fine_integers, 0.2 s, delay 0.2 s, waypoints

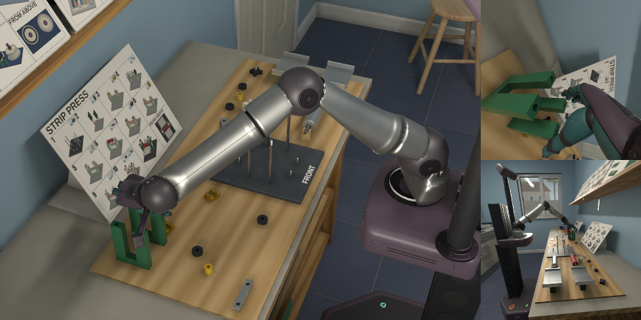R 639 271 129, 0 -57 -82, 100 0 0, 96, tips 15 -12 123, 21 106 124, 4 106 125, -13 107 122, -28 104 102. Base. Camera 15 1202 1237, 28 -70 -66, -93 -38 0
63910,27103,12860,18711,18752,-5951,9600,1495,-1204,12306,2110,10565,12424,396,10633,12532,-1253,10669,12162,-2814,10436,10223,0,0,0

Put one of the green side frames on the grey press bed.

63858,27129,12146,18837,18744,-5771,9600,1495,-704,12406,2110,10065,12524,396,10033,12532,-1253,10069,12162,-2814,10036,10423,-4,-30,-1
